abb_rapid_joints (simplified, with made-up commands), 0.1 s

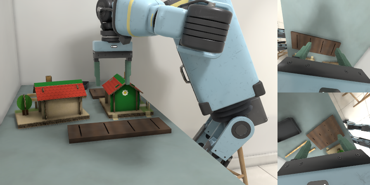R joints 128 56 -99 112 99 -90 -34, 458 -274 187, -1 0 -100, -100 0 1, 89. L joints 125 94 -91 134 97 -98 -25, 313 409 187, 0 0 -100, 91 41 0, 80. Torso joints 430. Base. Camera 130 1233 361, 12 -96 -24, -99 -13 1
T_ROB_R: MoveAbsJ [128.2,55.8,-99.2,112.2,98.6,-89.9,-34.3], v10, fine, tool0;
T_ROB_R: g_MoveTo 89.4;
T_ROB_L: MoveAbsJ [125.2,93.9,-90.7,134.5,96.8,-98.0,-25.0], v10, fine, tool0;
T_ROB_L: g_MoveTo 80.1;
Set_torso [429.7];
Set_base [0.0,0.0,0.0];

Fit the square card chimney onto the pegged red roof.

Stop;
